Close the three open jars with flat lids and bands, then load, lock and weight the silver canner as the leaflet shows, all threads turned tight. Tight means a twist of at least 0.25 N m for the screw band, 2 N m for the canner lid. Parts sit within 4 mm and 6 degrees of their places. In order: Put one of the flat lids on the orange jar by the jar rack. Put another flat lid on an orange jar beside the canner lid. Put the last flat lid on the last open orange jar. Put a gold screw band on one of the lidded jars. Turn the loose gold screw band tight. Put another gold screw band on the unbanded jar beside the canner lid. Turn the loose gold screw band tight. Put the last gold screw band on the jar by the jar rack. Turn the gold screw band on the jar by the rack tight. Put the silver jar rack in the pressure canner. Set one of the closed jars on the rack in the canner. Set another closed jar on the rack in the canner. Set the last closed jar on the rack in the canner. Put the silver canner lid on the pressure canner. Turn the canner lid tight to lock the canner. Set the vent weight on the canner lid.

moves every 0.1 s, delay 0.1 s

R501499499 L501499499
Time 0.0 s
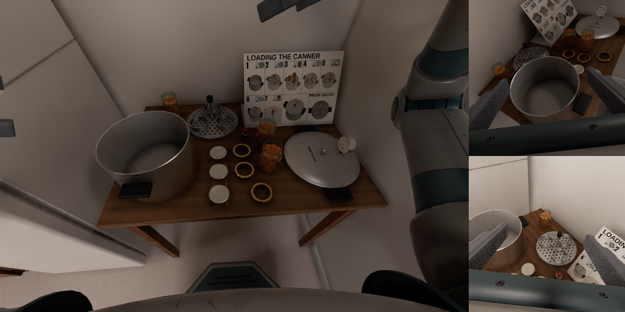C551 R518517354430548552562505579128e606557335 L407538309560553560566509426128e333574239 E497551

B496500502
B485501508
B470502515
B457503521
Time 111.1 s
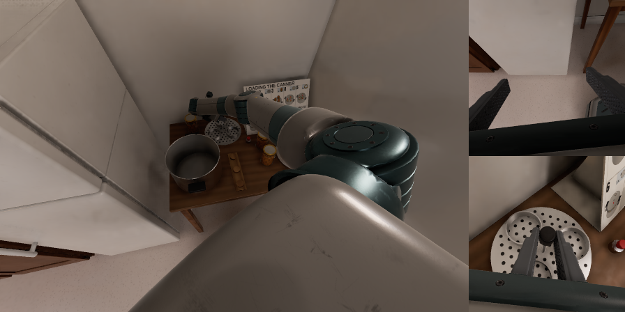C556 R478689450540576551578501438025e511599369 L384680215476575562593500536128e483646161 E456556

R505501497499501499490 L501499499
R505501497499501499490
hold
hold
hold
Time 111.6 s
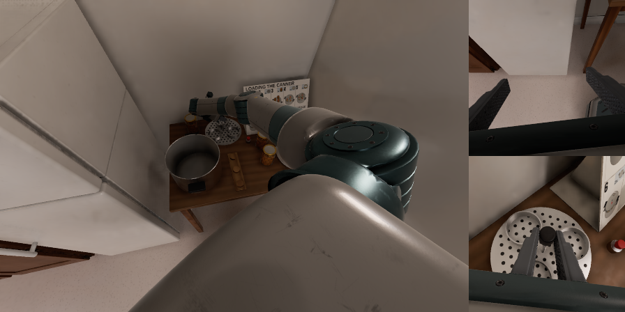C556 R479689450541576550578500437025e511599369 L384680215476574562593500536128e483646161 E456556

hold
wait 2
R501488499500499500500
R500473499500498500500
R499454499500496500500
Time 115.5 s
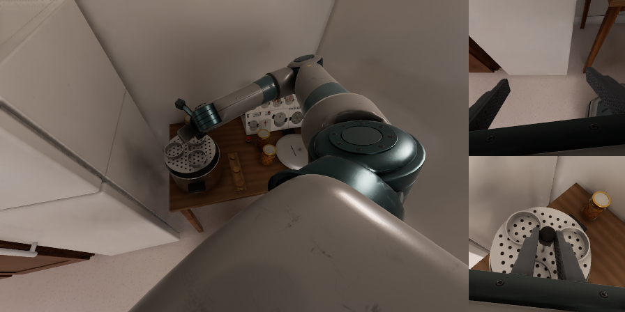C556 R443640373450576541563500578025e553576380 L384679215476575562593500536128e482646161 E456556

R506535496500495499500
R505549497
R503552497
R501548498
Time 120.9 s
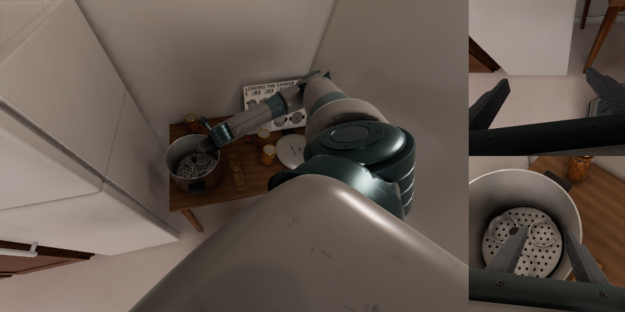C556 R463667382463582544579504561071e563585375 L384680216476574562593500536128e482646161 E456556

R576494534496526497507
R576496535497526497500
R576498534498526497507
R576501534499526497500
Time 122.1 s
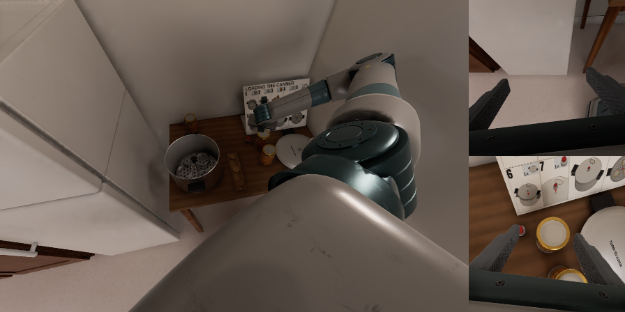C556 R537675416515584552596500472090e593569366 L384679216476575562593500536128e482646161 E456556

hold
hold
hold
R500500499
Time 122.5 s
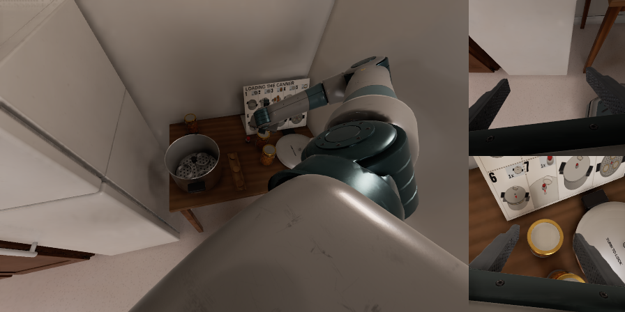C556 R539678417518583553594500467090e592571366 L384679215476575562593500536128e482646161 E456556

R501508502
R501517504
R502523505500499499500
R502524505
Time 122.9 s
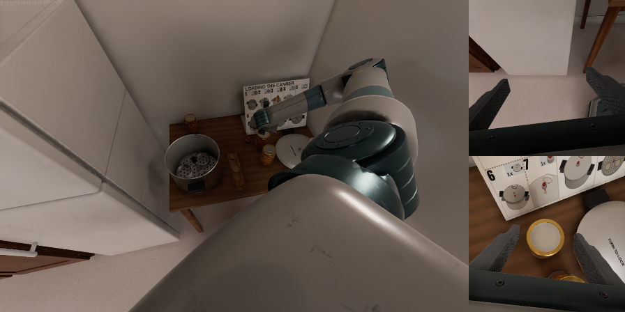C556 R539681418518583553594500467090e592572367 L384679216476575562593500536128e482646161 E456556

R502522504
R502518503500500500500
R500511501
hold
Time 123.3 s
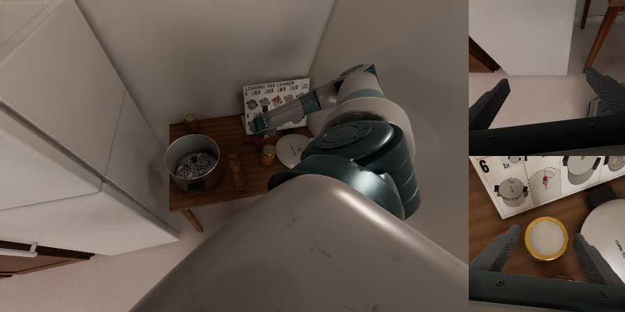C556 R539689419518583553595499468090e589576367 L384679215476575562593500536128e482646161 E456556

hold
R500499499500500500460
R500499499500500500460
R500499499500500500460
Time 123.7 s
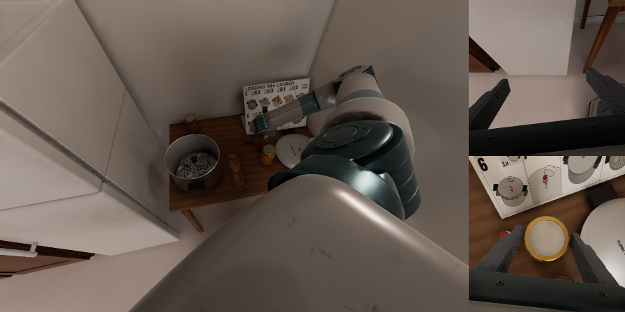C556 R539690420518583553595499468072e588577367 L384679215476575562593500536128e482646161 E456556

R500499499500500500490
R500499499500500500490
R500499499500500500490
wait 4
R500485499500499500500
R499470498500498500500
R495451497500496500500
R489440491501494500500
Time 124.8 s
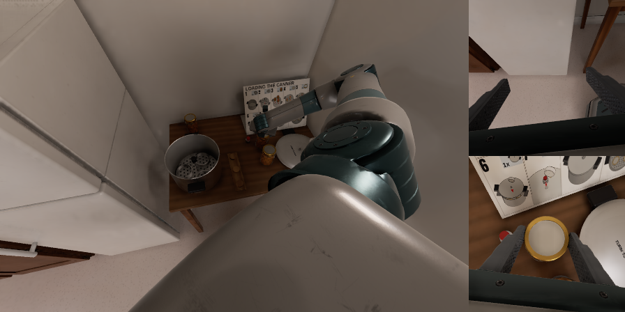C556 R539687419518583552595499469072e589575367 L384679215476575562593500536128e482646160 E456556

R482437487501491500500
R475439482501490500500
R469445479501488500500
R463450475501487500500
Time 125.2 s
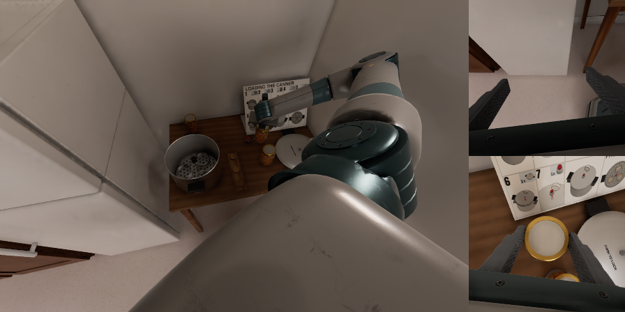C556 R533665415513583554598499479072e596565365 L384679215476574562593500536128e482646161 E456556

R459455472501486500500
R455460469501485501500
R453465466500485501500e488498508
R451469465500484501500
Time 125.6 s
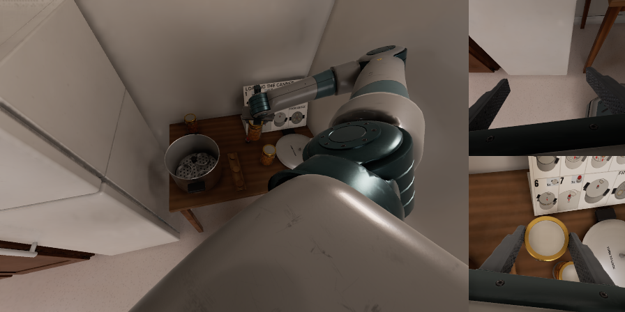C556 R520651406504583555600499495072e595563366 L384679215476575562593500536128e482646161 E456556

R450472464500484500500
R448476463501484500500
R447479462501484500500
R447482461501483501500
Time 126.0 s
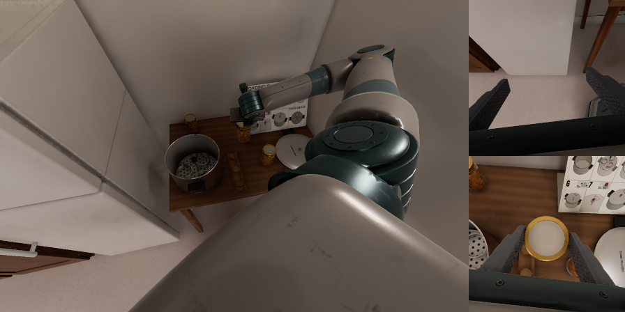C556 R505644396495583555599499511072e589565369 L384679215476575562593500536128e482646161 E456556

R446484461500483501500
R447487460500483501500
R446490459500483500500
R446492459500483500500
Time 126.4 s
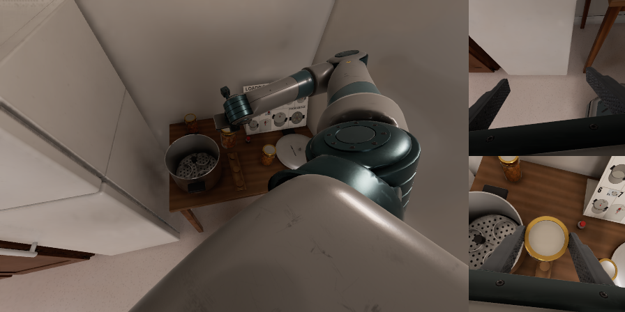C556 R487639383484583553595499530072e577570374 L384679215476575562593500536128e482646161 E456556

R446494459500482501500
R446497459500481501500e452514509
R447503459500480501500e453515506
R450510461501480500500e456517504
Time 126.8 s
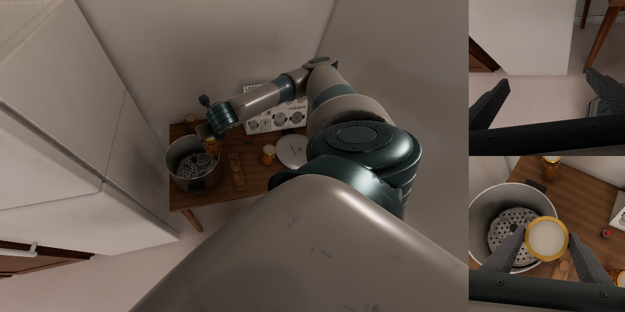C556 R467638368472583548586499552072e557578379 L384679215476575562593500536128e482646161 E456556

R465525471500484500500e472520498
R481539483500490500500e489523494
R495550493e501525491
R501554497e503526490
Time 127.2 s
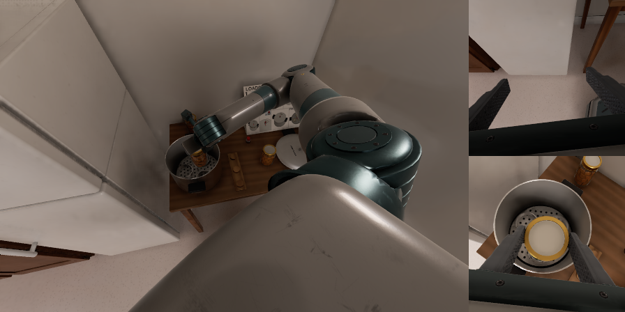C556 R456648360464583542576499565072e550586377 L384680215476575562593500536128e483646161 E456556

R503556499e503525489
R502555499e502525489
R502549499e501522490
R502539498e500518491
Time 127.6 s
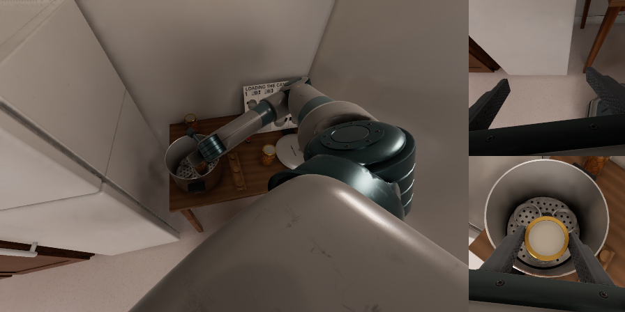C556 R455665360464583542575500566072e550592374 L384679215476575562593500536128e482646161 E456556

R503524498e500510495
hold
hold
hold
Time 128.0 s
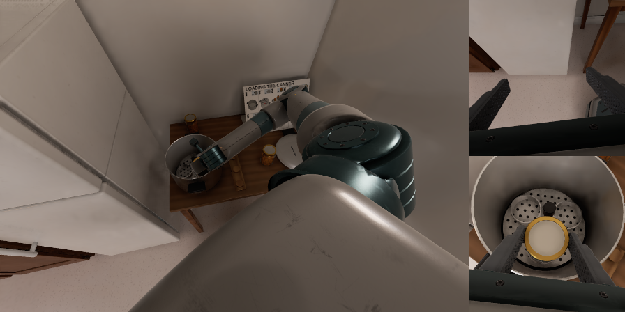C556 R456676360464583542575499566072e550597372 L384680215476575562593500536128e482646161 E456556

hold
R500502499
R500507499501500501500
R501511499
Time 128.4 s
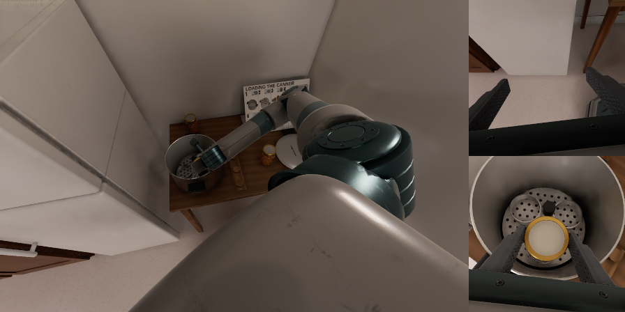C556 R456677360464583542575499566072e550597372 L384680215476575562593500536128e483646161 E456556

R501512499
R501513499
R501515498
R501517498
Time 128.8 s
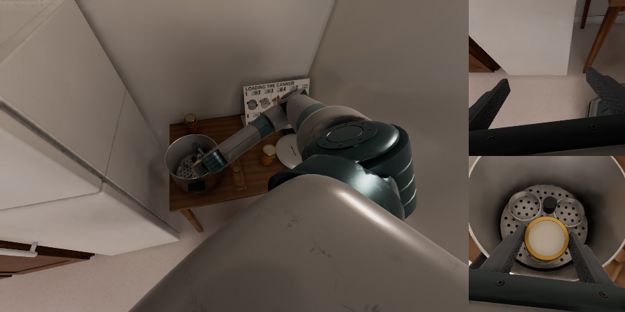C556 R456682360464583542575500566072e550599371 L384679215476575562593500536128e482646161 E456556

R500516498
R500511498
hold
hold
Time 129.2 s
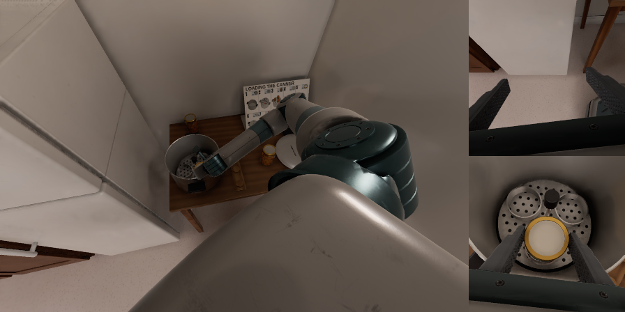C556 R455687360463583543575499566072e550602369 L384680215476575562593500536128e482646161 E456556

hold
hold
R500498499500500500500
hold
hold
hold
R501497499
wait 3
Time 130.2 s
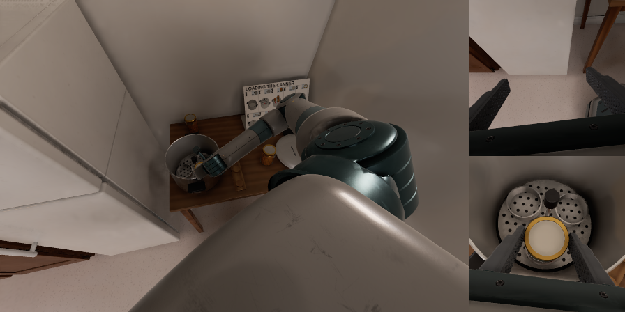C556 R456687360463583542575499566072e550602369 L384680215476575562593500536128e482646161 E456556

R500499499500500500511
hold
hold
hold
R501497499
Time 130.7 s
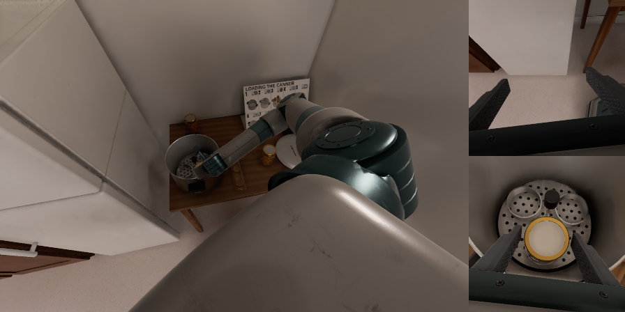C556 R455687360463583542575499566083e550602370 L384680216476574562593500536128e482646161 E456556

R501487499
R501474499
R501460499500501500500
R506452501499504499500
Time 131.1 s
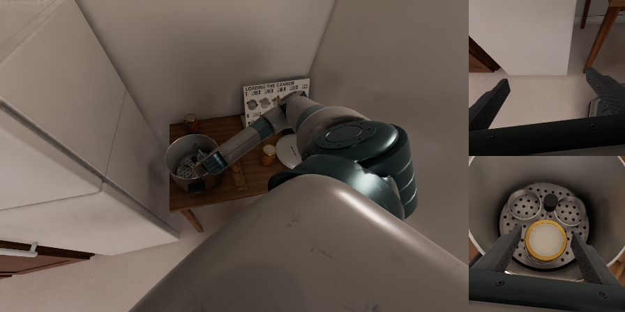C556 R456682360463583542575499566083e550601370 L384680216476575562593500536128e482646161 E456556

R524452507498513498500
R545458514497522497503
R562469519497527497500
R572479523498529498500
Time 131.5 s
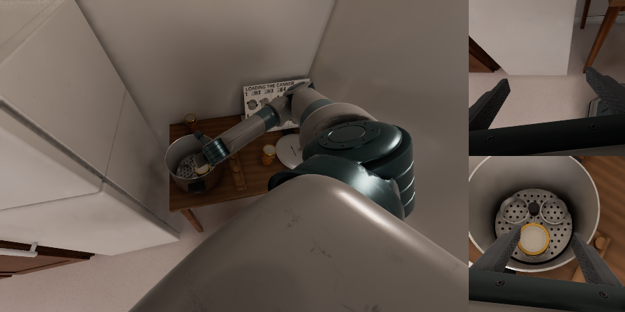C556 R467666364474585546587500550086e557592374 L384680216476574562593500536128e483646161 E456556

R577488524499529498500
R578493524500528498500
R577496523501528498500
R577499523502527498503
